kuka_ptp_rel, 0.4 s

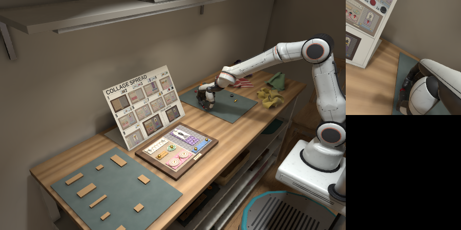R joints -4 21 107 -43 24 46, 706 19 8, 1 0 -100, 96 -29 1, 0, tips 25 51 154, 26 81 156, 9 62 97, -14 57 87, -30 57 78. Torso joints 379. Base. Camera 9 1129 790, 54 -64 -54, -75 -66 3

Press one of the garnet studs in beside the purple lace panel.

PTP_REL {A1 -0.21, A2 -1.02, A3 -0.25, A4 1.26, A5 1.29, A6 -1.91}
GRIP(0.6)
SET_thumb({thumb_x 0.0, thumb_y -0.1, thumb_z 0.3})
SET_index({index_x -0.5, index_y -0.1, index_z 0.4})
SET_middle({middle_x 0.1, middle_y 1.1, middle_z -5.8})
SET_ring({ring_x 0.2, ring_y 0.6, ring_z -3.6})
SET_little({little_x -1.3, little_y 1.6, little_z -4.2})
